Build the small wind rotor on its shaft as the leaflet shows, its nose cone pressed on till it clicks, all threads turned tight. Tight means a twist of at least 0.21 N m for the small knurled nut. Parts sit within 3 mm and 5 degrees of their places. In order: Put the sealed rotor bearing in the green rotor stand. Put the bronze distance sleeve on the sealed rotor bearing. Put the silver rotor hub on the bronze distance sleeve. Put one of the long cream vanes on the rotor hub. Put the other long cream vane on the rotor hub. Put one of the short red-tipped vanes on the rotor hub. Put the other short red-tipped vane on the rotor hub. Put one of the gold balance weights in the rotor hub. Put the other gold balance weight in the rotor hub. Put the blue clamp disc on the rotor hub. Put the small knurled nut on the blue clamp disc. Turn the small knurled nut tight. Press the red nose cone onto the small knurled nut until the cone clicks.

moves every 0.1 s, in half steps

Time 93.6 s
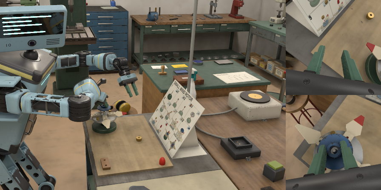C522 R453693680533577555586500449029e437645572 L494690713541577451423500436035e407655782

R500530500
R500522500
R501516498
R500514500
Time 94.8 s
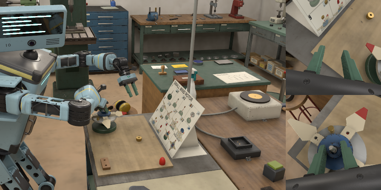C522 R452700680532576556587500450029e437651572 L494690713541577451423500436035e407655782

R500504500
R500498500
hold
hold
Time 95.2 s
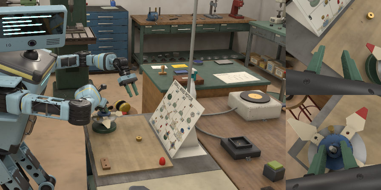C522 R452700680532577555587500451029e437650572 L494690713541577451423500436035e407656782

R500498500
hold
R500498500500500500510
hold
R500500500
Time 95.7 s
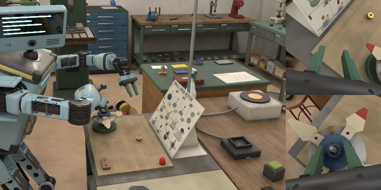C522 R452700680532577555587500451039e437650572 L494690713541577451423500436035e407655782

hold
R500500500
R497486495
R493472488
R495456474495500503500
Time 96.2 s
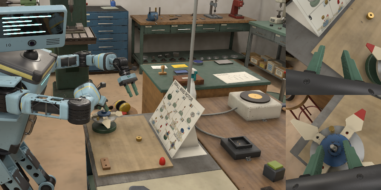C522 R451696678531577555587500451039e437648571 L494690713541577451423500436035e407655782

R501448463493500504500
R515460457489500507500
R535484454484500510500e492464477
R563510450478502512500
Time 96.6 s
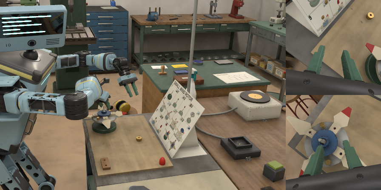C522 R457689668527584547587500451039e435640566 L494690713541577451423500436035e407655782

R587530447470502516503
R599548449465502519500
R602554452463502520500
R594552459465500519500
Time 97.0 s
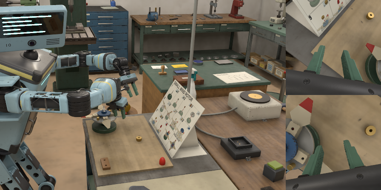C522 R478699657514596524586500449042e437640572 L494690713541577451423500436035e407655782

R584548465470500516500
R577544467473502513500
R568538470478502510500
R560536474481500509500
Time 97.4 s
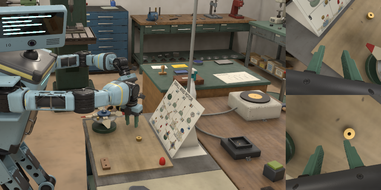C522 R493708650503600507586501449042e439644588 L494690713541577451423500436035e407655782

R553536476483500507500
R543534482489502503500
R531528488494502500500
R514516494
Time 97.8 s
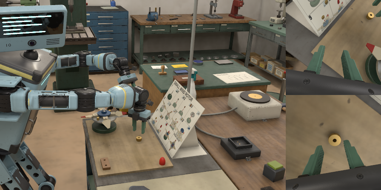C522 R501714646499600500586501448042e439649602 L494690713541577451423500436035e407655782

hold
hold
hold
R501518498
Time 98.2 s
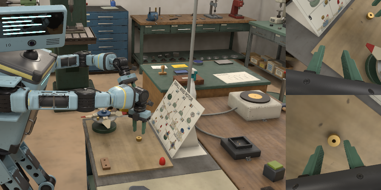C522 R501715646500600500586500448042e439650602 L494690713541577451423500436035e407655782

R501538498
R498546499
R500540500
R500530500
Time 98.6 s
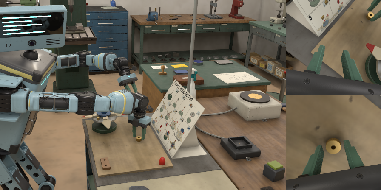C522 R501724646500600500586500448042e438654604 L494690713541577451423500436035e407655782

R500522500
R500510500
hold
hold
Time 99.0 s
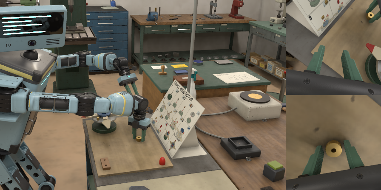C522 R501726646500600500586500448042e438656605 L494690713541577451423500436035e407655782

R500500500500498500460
R500500500500498500460
R500500500500500500467
hold
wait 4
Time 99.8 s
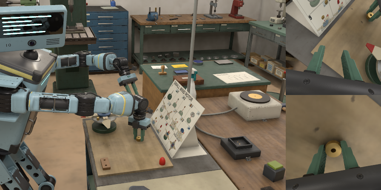C522 R501726646500600500586500449031e438656605 L494690713541577451423500436035e407655782

R495488503500498500500
R489472509500494500500
R471458518500484500500
R451450531500472500500
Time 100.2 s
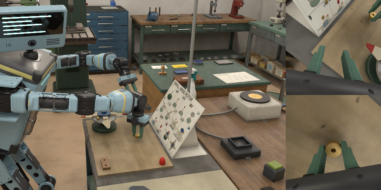C522 R498721648500600500589500454031e439652601 L494690713541577451423500436035e407655782

R436442539500462500500
R428438545499454502500
R428438545499450502500
R430440546499448502500
